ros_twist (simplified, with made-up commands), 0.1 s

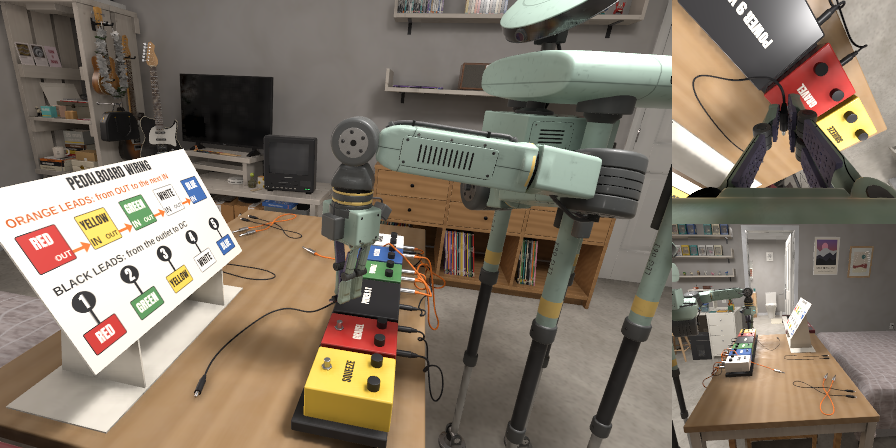R 601 294 906, 1 1 -100, -58 81 0, 9. Base. Camera 674 851 1216, -9 -94 -33, -100 7 5

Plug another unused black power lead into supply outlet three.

twist: {linear: {x: -0.233, y: -0.060, z: -0.003}, angular: {x: 0.00, y: 0.07, z: -1.13}}
gripper: {position: 0.000}
cmd_vel: {linear: {x: 0.000, y: 0.000}, angular: {z: 0.00}}
